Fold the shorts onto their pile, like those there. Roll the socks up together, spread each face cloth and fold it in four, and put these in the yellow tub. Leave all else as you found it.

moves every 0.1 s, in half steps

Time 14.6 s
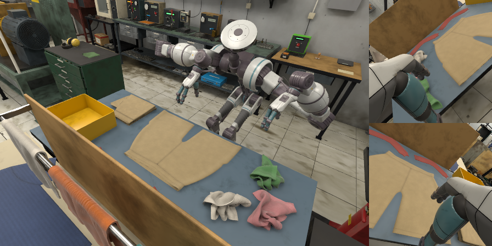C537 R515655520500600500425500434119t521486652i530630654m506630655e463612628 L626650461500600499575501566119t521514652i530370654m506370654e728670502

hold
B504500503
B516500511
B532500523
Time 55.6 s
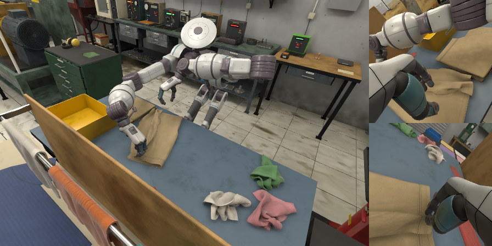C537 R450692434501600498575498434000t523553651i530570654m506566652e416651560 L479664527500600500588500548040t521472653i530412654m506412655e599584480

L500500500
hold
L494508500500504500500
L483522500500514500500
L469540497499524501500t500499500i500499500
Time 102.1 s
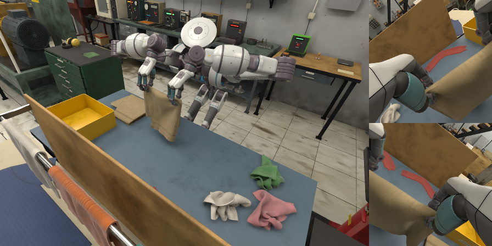C537 R453632503499600498447498416004t523548652i530572654m505572654e387610604 L494631474499600498565502576005t523451651i530426654m506427654e628587488

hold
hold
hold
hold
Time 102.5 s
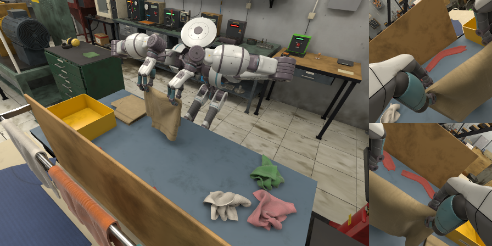C537 R453632503499600498447498416004t523548652i530572654m505572654e387610604 L494631474499600498565502576005t523451651i530426654m506427654e628587488

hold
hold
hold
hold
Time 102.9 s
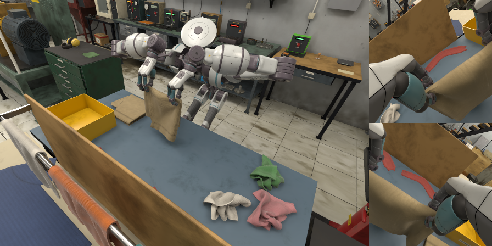C537 R453632503499600498447498416004t523548652i530572654m505572654e387610604 L494631474499600498565502576005t523451651i530426654m506427654e628587488

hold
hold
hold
B499499500
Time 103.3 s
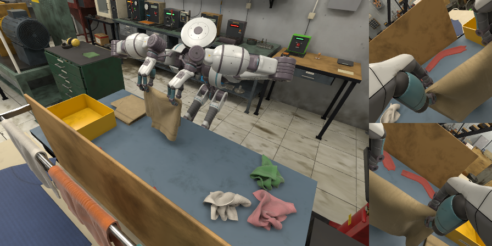C537 R453632503499600498447498416004t523548652i530572654m505572654e387610604 L494631474499600498565502576005t523451651i530426654m506427654e628587488

B498497500
B496493500
B494489500
B491485500
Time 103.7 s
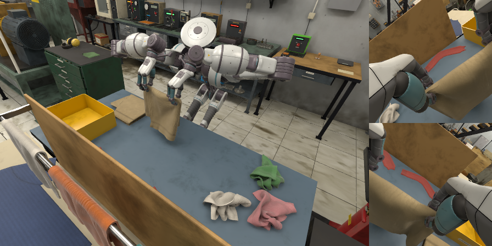C537 R452632506498600498447498416004t523548652i530572654m505572654e386610607 L494632476499600498565502576005t523451651i530426654m506427654e627588490

B488481500
B486478500
B484475500
B483472499
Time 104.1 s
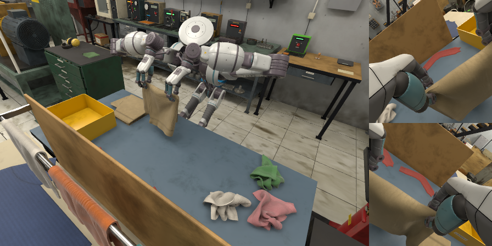C537 R449632515499600498447498416004t523548652i530572654m505572654e382610616 L490631485499600498565502576005t523451651i530426654m506427654e623587500

B481469499
B480466499
B478464500
B477462500
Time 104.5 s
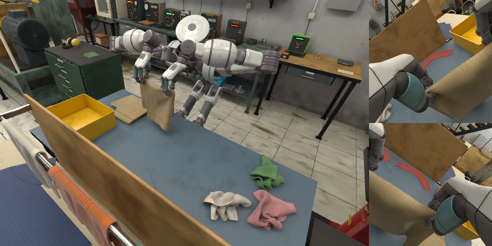C537 R443632527499600498446498416004t523548652i530572654m505572654e376610631 L484632498499600498565502576005t523451651i530426654m506427654e617587514

B476461500
B475459499
B474458499
B474458500
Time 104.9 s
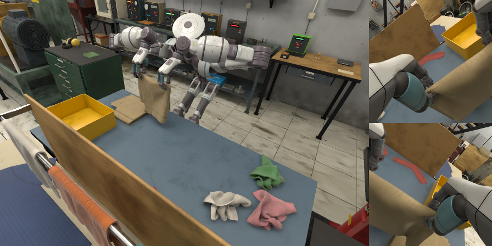C537 R435632547499600498446498416004t523548652i530572654m505572654e369610649 L476632517499600498565502576005t523451651i530426654m506427654e610587531

B474458500
B475458500
B475458499
B475459499
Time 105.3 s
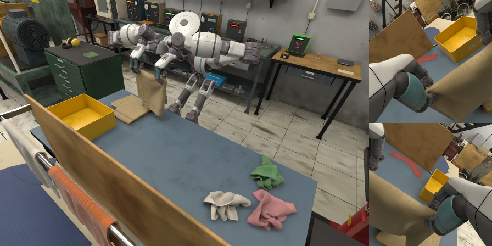C537 R428632566499600498446498416004t523548652i530572654m505572654e362610667 L469631536499600498565502576005t523451651i530426654m506427654e602587550

B476461499
B477463500
B478465500
L501500499 B480467500
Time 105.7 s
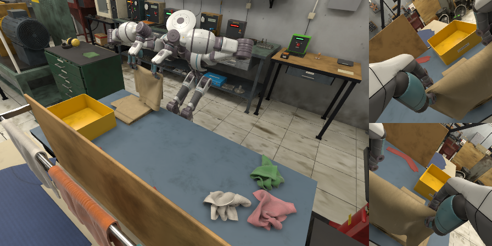C537 R421632583499600498446498416004t523548652i530572654m505572654e355610684 L462631553499600498565502576005t523451651i530426654m506427654e596587566

B481469500
B483472500
B485475500
B487478499
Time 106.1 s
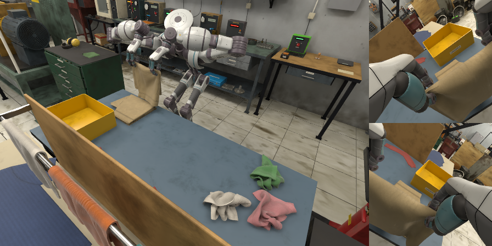C537 R416632596499600498446498416004t523548652i530572654m505572654e350610696 L456631566499600498565502576005t523451651i530426654m506427654e590587579

B489482500
B491486500
B494489500
B496493499
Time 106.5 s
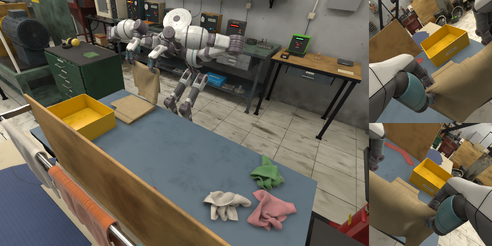C537 R413632602499600498446498416004t523548652i530572654m505572654e347610703 L454631572499600498565502576005t523451651i530426654m506427654e588587585

hold
hold
hold
hold
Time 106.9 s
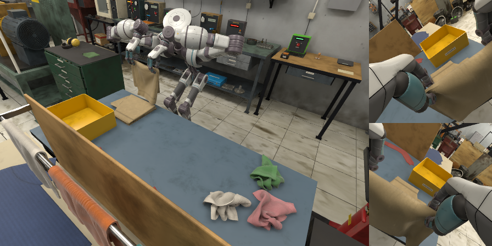C537 R413632603499600498446498416004t523548652i530572654m505572654e347610704 L453631573499600498566502575005t523451651i530426654m506427654e587587586

hold
hold
R493500490 L493500490
R484500476 L484500476
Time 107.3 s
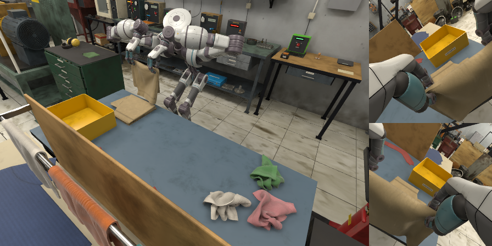C537 R412632602499600498446497416004t523548652i530572654m505572654e347611704 L453631573499600498566502575005t523451651i530426654m506427654e587587586

R473500462 L473500462
R464498454 L466500452
R460498447 L460498444
R459498442e507502484 L458498440e457500483
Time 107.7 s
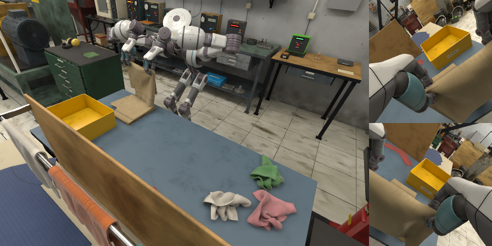C537 R406632594499600499446498416004t523548652i530572654m505572654e348612701 L446631564499600499566502575005t523451651i530426654m506427654e580585584

R457498441e507500484 L457498438
R456498440e507502484 L457500438
R456500440e510502479 L456498440
R454500441497502500500 L456498440
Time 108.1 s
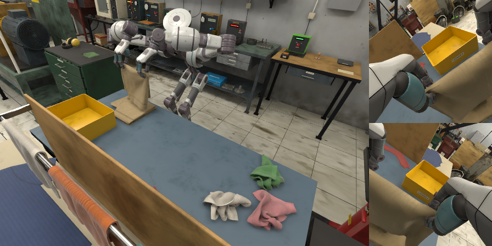C537 R397632582499600499446499416004t523548652i530572654m505572654e350612697 L438631551499600499566501575005t523451651i530426654m506427654e571586581

R456496440 L454496438
R457498441 L457498438
R457496441 L457500438
R457498441e515496473 L457498438e450508488
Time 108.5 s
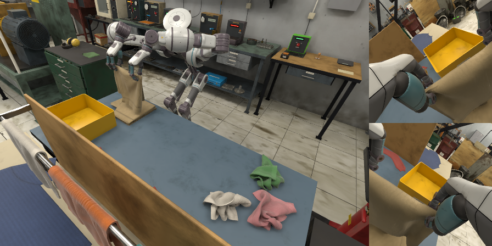C537 R389632571499600499445499416004t523548652i530572654m505572654e352613691 L429631540499600499566501575005t523451651i530426654m506427654e560584579

R456498440 L457498438
R456496440 L457498438499502501500
R456496440 L456496440
R457496441 L457498441
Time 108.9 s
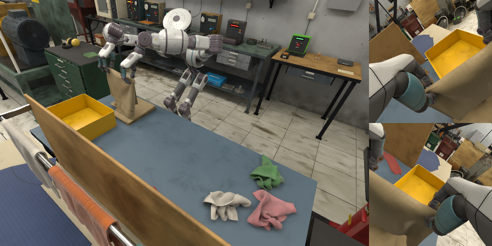C537 R381631559499600499445499416004t523548652i530572654m505572654e357613685 L421631528499600499566501575005t523451651i530426654m506427654e549586577

R461498448e521494470 L461498445
R469498455497502503500 L467498454
R476498468 L477498466496500501500
R484496479 L484498479
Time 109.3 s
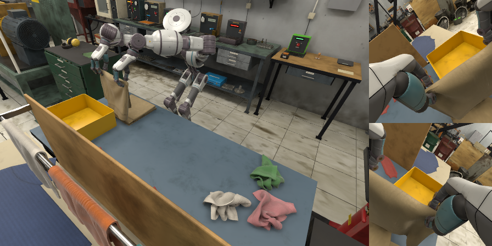C537 R373632548499600499445498417004t523548652i530572654m505572654e361612679 L412631517499600499567502575005t523451651i530426654m506427654e539587576

R491496492 L493498490
hold
R500498500
hold
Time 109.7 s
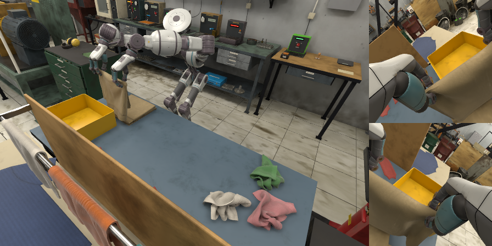C537 R372631547498600498445497417004t523548652i530572654m505572654e361612678 L411631516499600498567503575005t523451651i530426654m506427654e538587576

L501498499
hold
hold
L501496499
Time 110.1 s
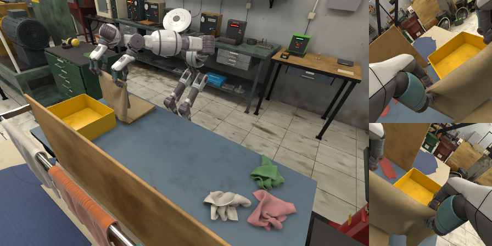C537 R372631546498600498445497417004t523548652i530572654m505572654e361612678 L411630515498600498566503575005t523451651i530426654m506427654e538587576

hold
hold
hold
hold
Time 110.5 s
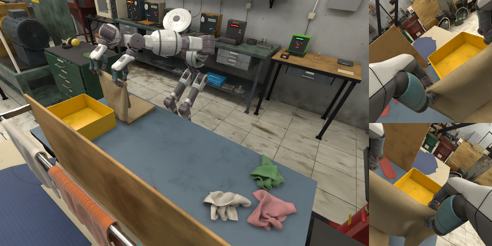C537 R372631546498600498445497417004t523548652i530572654m505572654e361612678 L411630515498600498566503575005t523451651i530426654m506427654e538587576

R496506496 L497506494
R493512490 L493512490
R490522485 L490524485
R490530485 L490530485
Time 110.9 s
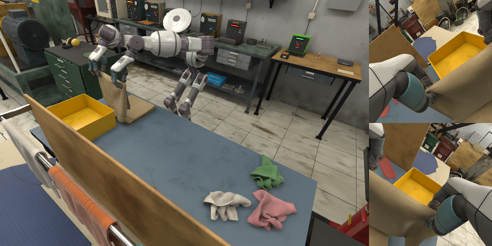C537 R370633545498600498445497417004t523548652i530572654m505572654e362614677 L410632513498600498566503575005t523451651i530426654m506427654e536588575

R493536490 L493536490
R497538497 L499536499
R501538507497500500500e485518516 L504538507497500503500e517518491
R509540514494500503500 L510540513496500504500e528518491
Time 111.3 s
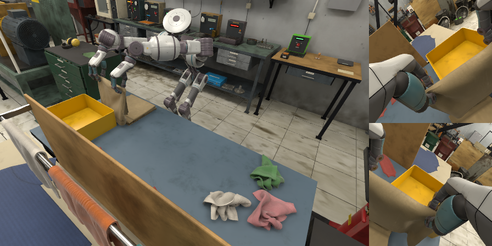C537 R370641544498600497445497417004t523548652i530572654m505572654e361618677 L409640512498600497566503575005t523451651i530426654m506427654e536591574

R513542518494500503500 L514542517496500504500e534514494
R514540520494500503500 L514538520494500506500e534508497
R514534523494500503500 L517534522494500506500e537510497
R517530525494500506500 L519530524494500506500
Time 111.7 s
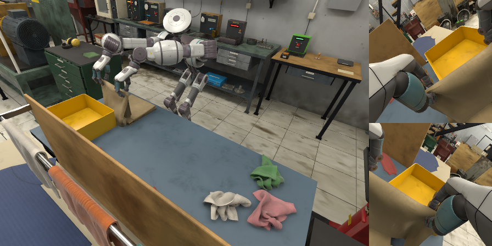C537 R372648547496600493445492417004t523548652i530572654m505572654e356622683 L412647515495600494566508575005t523451651i530426654m506427654e543594573

R521526527494500506500 L523526528494500506500
R523526531493500504500 L524526532494500506500
R524524532493500504500m501491496 L524526532493500507500
R523526534492500506500 L521526532493500507500
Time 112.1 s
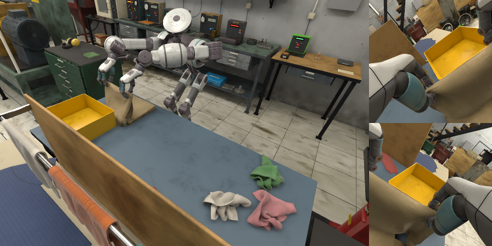C537 R377654553492599488445485418004t523548652i530572655m506572654e352626688 L416653522490599489566515574005t523451651i530426654m506427654e552595573

R523528531492500506500 L523526531492500506500
R521528530492500506500e483514528 L521526530492500506500
R521528530492500506500e485512527 L521526530493500507500i499519493
R521528530492500506500 L523528528493500507500
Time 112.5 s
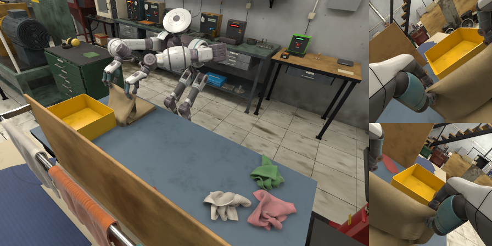C537 R381659559487597481446477419004t523548652i530572655m506572654e349629694 L420659528485597483565523573005t523451651i530426654m506427654e560597573

R521530530492500506500 L524530529493500507500
R521530530492500506500 L521528530492500506500t502477491
R521530530492500506500 L521528530492500506500e535530498
R521530530492500506500 L521530530492500509500
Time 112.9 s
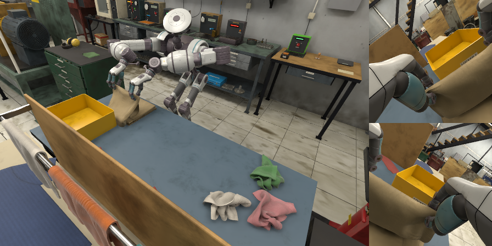C537 R385665565483595475447470421004t523548652i530572655m506572654e346634699 L425664533481595477563530571004t523451651i530426655m506426654e567602573

R521530527492500506500 L523532528492500509500
R520532528492500506500 L521530527492500509500
R519532527492500506500e493518516 L519532527492500506500m501510496
R519532527490500507500e493516516 L519532527492500509500
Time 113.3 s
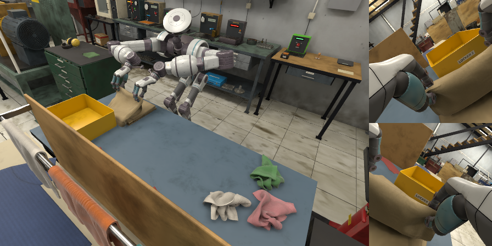C537 R389671570480593468448463423004t523548652i530572655m506572654e345639702 L429670538475593472561538570004t523450651i530426655m506426654e573609573

R519532527492500509500 L520532528492500509500
R519534527492500509500 L521532527492500509500i499520492
R520534525490500507500 L519534527490500507500
R519536524490500507500 L519536524490500507500
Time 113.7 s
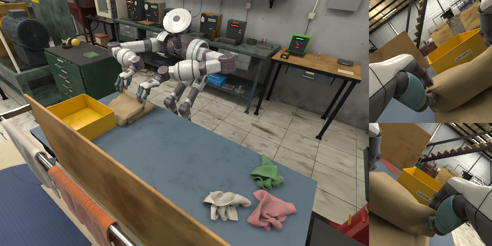C537 R393678575475589462451454426004t523549651i530573655m506572654e344643705 L433677543470589466559545567004t523450651i530426655m506426655e578615573

R517532522492500506500 L516532524492502506500
R514526520493500504500 L514526520493500507500
R511520514494500503500e499512507 L511518514494500506500
R506514508496500504500 L507514510
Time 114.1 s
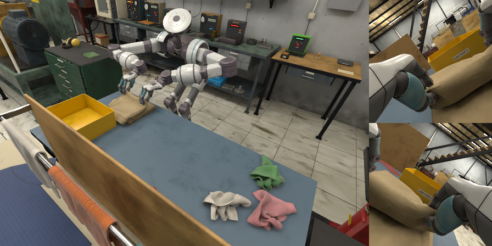C537 R396683579472586457452449429004t523549651i530573655m506572654e344648707 L435682547466586461557552564004t523450651i530426655m506426655e581621573

R501506504 L503506503499500501500
hold
L500500500
hold
hold
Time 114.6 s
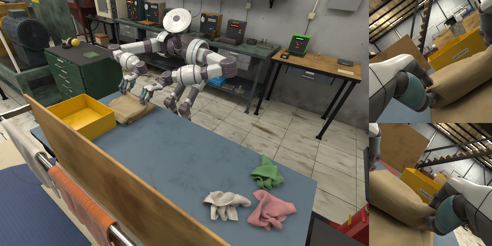C537 R396684579471585456453448429004t523549651i530573655m506573654e344649707 L436683548465585461556552564004t523450651i530426655m506426655e582622573

hold
hold
L500500500
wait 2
R504500504 L503500506499500501500
R507502510497500500500 L507502510
R511502514494500503500 L511502514497500503500
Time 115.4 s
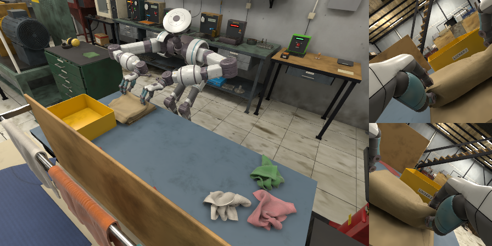C537 R396684580471585456453447429004t523549651i530573655m506573654e344649707 L436683548465585460556553564004t523450651i530426655m506426655e582622574

R513504518 L513504518496500504500
R516506521494500506500 L516506521493500504500
R516510521493500504500e499510507 L517510522493500504500
R516512521492500506500e499508504 L516510521493500507500
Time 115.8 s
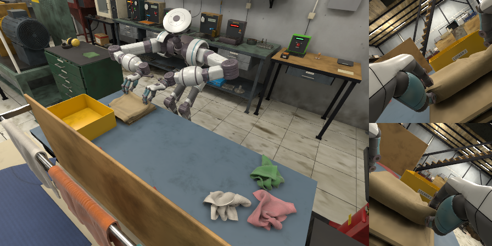C537 R400685584469582452454442432004t523549651i530573655m506573654e343651708 L440684553462582457554557561004t523450651i530426655m506426655e585624574

R514510520492500506500 L516510521493500507500
R516514521493500507500 L516514521493500507500
R516514518492500506500 L514514520492500506500
R514516517493500504500 L511516517492500506500
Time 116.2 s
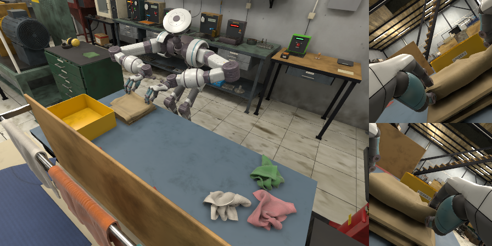C537 R402688588465577447457437436004t523549651i530573655m506573654e343654709 L442687557458578453552563558004t523450651i530426655m506426655e588629575

R511516514493500504500 L510514513494500506500
R507512510496500504500 L507512510496500504500
R504508507497500503500 L506508508497500503500
hold
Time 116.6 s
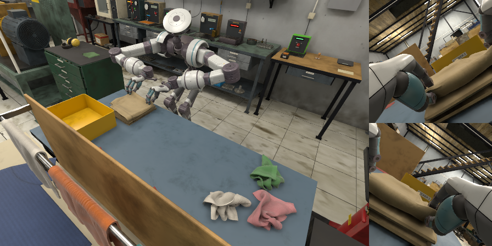C537 R404689590463575445458434437004t523549651i530573655m506573654e344657710 L444689558456575450550566556004t523450651i530426655m506426655e589631575

R501502501 L501502501
hold
hold
hold
R499498499 L499498499
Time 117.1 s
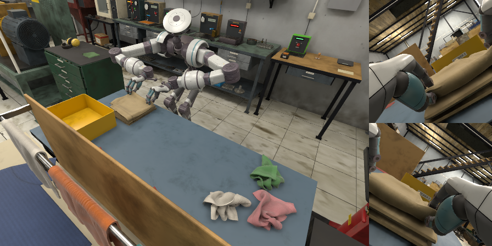C537 R404690590463575445458434437004t523549651i530573655m506573654e344658710 L444689558456575450550566556004t523450651i530426655m506426655e589632575

R497498497t502522492i499482493 L497498497t501479491i499519493m500509496
R496496496t501516495i499486495m500493498 L497496494t500485495i499515495m500507497
R494496494t499503499i500495498m500498499 L497496494t499498499i499506498m500502499
R496494493t499493501i500502499m500502500e500490497 L494494494t498508502i500499500m500498500
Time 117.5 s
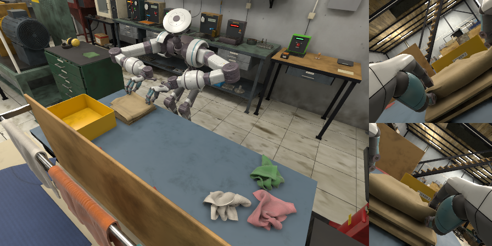C537 R403689589463575445458434437005t523548652i530573655m506573655e344657710 L443688557456575450550566556005t523452652i530426655m506426655e588631575

R497494494i500500499m500501500 L496494496i500500499m500499500
R499494496t499491501i500504500m500505500 L496494496t499510501i500496500m500496500
R497496497t499494501i500503500m500503500 L497496497t499505500i500499500m500499500
Rt500494501i500505501m500505500 L497496497t500507500i500496500m500497500
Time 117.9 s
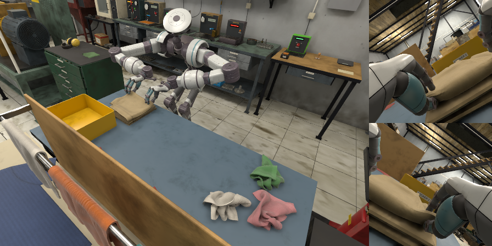C537 R402688588463575445458434437019t521538653i530577654m506577654e344656709 L442687557456575450550566556019t521463653i530424654m506423655e588630575

R499496499t500499500i500502500m500502500 Lt500504500i500499500m500499500
Rt500497500i500504500m500504500 L500498500t500506500i500495500m500495500
Rt500494500i500507500m500506500 L500498500t500508499i500493500m500493500
Rm500506500 Lt500505500i500493500m500493500
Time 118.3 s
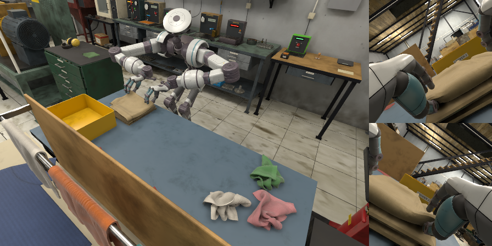C537 R402688588463575445458434437030t521533654i530583655m506583654e344656709 L442687556456575450550566556033t521470653i530417654m506417655e588630575

Lt500501500
hold
Lt500501500i500498500m500498500
R501500501t500498500i500502500m500502500 L501500501
R506500506t500499500i500501500m500501500 L504500507
R511500514t500498500i500502500m500502500 L510500515t501503500i500499500m500498500
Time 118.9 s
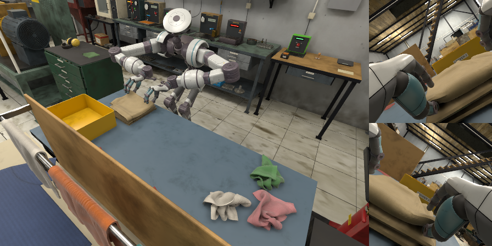C537 R403688588463575445458434437037t521530654i530587655m506587655e344656709 L442687557456575450550566556037t521471653i530413654m506413655e588630575

R516500521t500499500i500501500m500501500 L516500521i500498500
R519500527t500497500i500502500m500503500e500500500 L520500525t501504501m500498500e520512508
R521500530t500499500i500501500m500501500 L523500528t500505501i500498500
R526498534t500497500i500502500m500502500 L524500535m500498500
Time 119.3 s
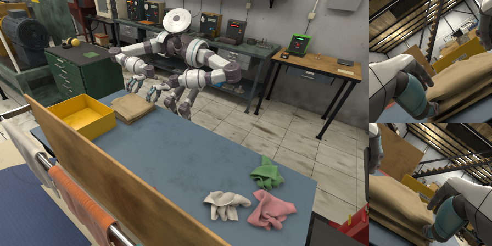C537 R406687593464575445459434438041t521528653i530588655m506589655e344657710 L446687562456575450550566556043t522474654i530411654m506411655e592632577

R529496537t501499500i500501500m500501500e503504497 L526496537t500501500i500499500
R524494532t501497500i500503500m500502500e501500496 L523492534i500498500m500498500
R519490524t500499500i500501500m500501500e501496496 L517490525
R510484513504500499500t500498500i500502500m500502500e499490496 L510484513503500497500
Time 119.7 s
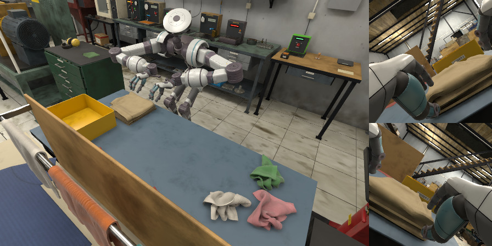C537 R411686600464575445458434438045t521525653i530591655m506591655e344657709 L451685568456575450550566556046t522476654i530409654m506409655e595632579

R503474503508500494500t500499500i500501500m500501500e499478496 L503474503507500493500t500501500i500499500m500499500
R497462497515500490500t500498500m500501500e497464494 L499462496514500489500
R497450494521500487500t500499500 L494452494520500483500
R496440493528500483500t500499500i500501500m500501500 L493442493525500477500i500499500
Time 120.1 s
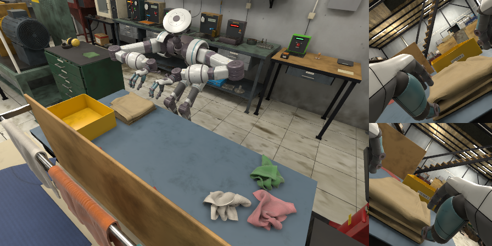C537 R411680600468582452455442432048t521524653i530592655m506592655e343651708 L451679568462582457554558561048t522476654i530408655m506408655e597627580

R494434492532500479500e499442490 L491434492528500474500t500501500m500499500
R493434490531500477500t500499500i500501500m500501500e501440490 L491432492529500476500
R494438492530500479500e503446489 L494440492528500477500
R496452493524500484500 L496454493522500480500
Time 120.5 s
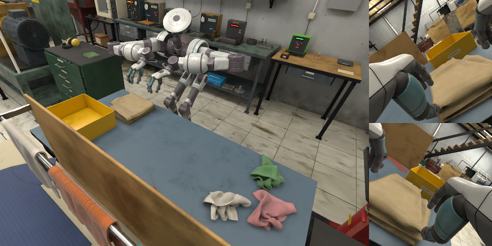C537 R411669599479593468449462423049t521523653i530593655m506593655e343640706 L450668568475592471561538569050t522477654i530407655m506407655e594613580

R497466494517500489500 L496468496517500486500
R499484496 L496482499
R499494499503500497500
hold
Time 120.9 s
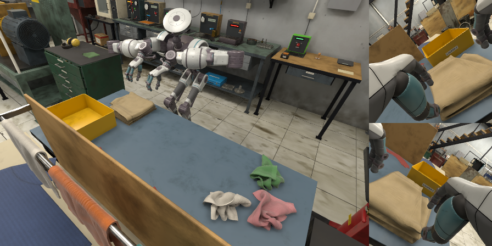C537 R410664598486597478447474419050t521523653i530593655m506593655e344637705 L450663567483597481564526572050t522477654i530407655m506407655e591608580

hold
hold
R487500502500494500500
R476500504499486501500t500501500i500499500m500499500
